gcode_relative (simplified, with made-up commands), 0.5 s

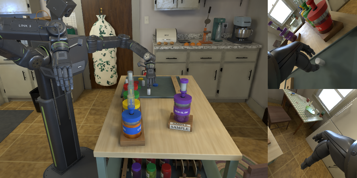R 478 -308 1185, 0 0 -100, 79 -62 0, 81, tips 13 -10 103, 18 89 104, 3 90 105, -11 90 102, -24 88 86. L 452 359 927, 0 0 -100, -56 83 0, 34, tips 12 -16 105, 20 -63 106, 5 -62 105, -8 -34 56, -18 -33 50. Base. Camera 1059 -750 1447, -51 77 -39, 84 54 -2

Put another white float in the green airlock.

T2 G91 G1 X0.5 Y-0.5 Z-21.5 A0.0 B0.0 C0.0 S23.0
T2 M100 (thumb) -0.4 -5.1 -0.1
T2 M100 (index) -0.5 7.2 0.0
T2 M100 (middle) 0.0 5.4 0.1
